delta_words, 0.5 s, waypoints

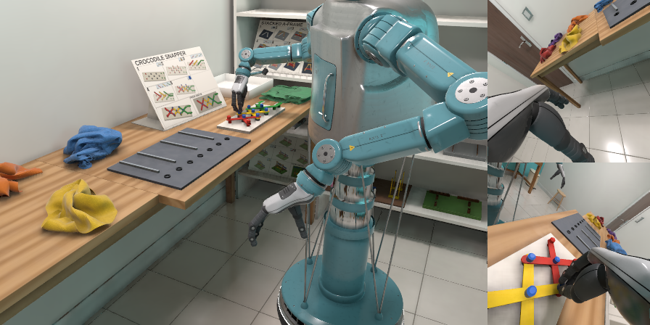R -19 519 1712, -1 100 0, -44 -1 -90, 1, tips 14 39 124, 24 53 126, 7 56 125. L 79 542 800, 0 100 0, 99 0 14, 96, tips 15 12 123, 21 -106 124, 4 -106 125. Base. Camera 569, 0 41 91, 100 0 0

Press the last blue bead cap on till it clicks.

R right 2 down 4 away 1 tipaway 0 open 7t500496500i500503500m500504500 L left 1 up 1 away 1 tipaway 0 B500500500
